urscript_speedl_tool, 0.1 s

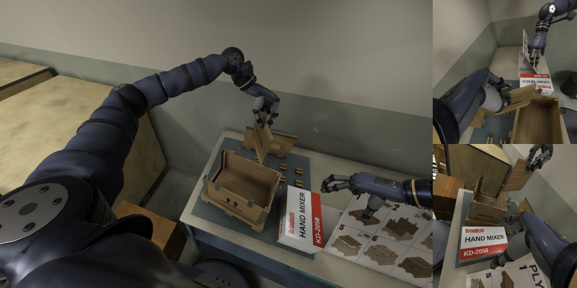R 373 468 190, -19 98 -5, -63 -9 77, 96, tips 15 -12 123, 24 101 126, 6 106 125, -10 40 67, -21 39 60. L 164 354 407, 7 89 -44, -99 2 -11, 3, tips 15 -34 124, 24 -51 125, 6 -52 125, -10 -43 56, -22 -42 51. Base. Camera 735, 0 74 67, 100 0 0

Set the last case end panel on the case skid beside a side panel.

speedl(in_tool([0.000, 0.000, 0.000, 0.00, 0.00, 0.00]), a=5) # right
rq_move(0) # right
set_thumb([0.000, 0.000, 0.000]) # right
set_index([0.000, 0.000, 0.000]) # right
set_middle([0.000, 0.000, 0.000]) # right
set_ring([0.000, 0.000, 0.000]) # right
set_little([0.000, 0.000, 0.000]) # right
speedl(in_tool([0.038, 0.162, 0.021, -0.34, -0.02, 0.65]), a=5) # left
rq_move(255) # left
set_thumb([0.000, 0.000, 0.000]) # left
set_index([0.000, 0.000, 0.000]) # left
set_middle([0.000, 0.000, 0.000]) # left
set_ring([0.000, 0.000, 0.000]) # left
set_little([0.000, 0.000, 0.000]) # left
set_base([0.000, 0.000, 0.00])
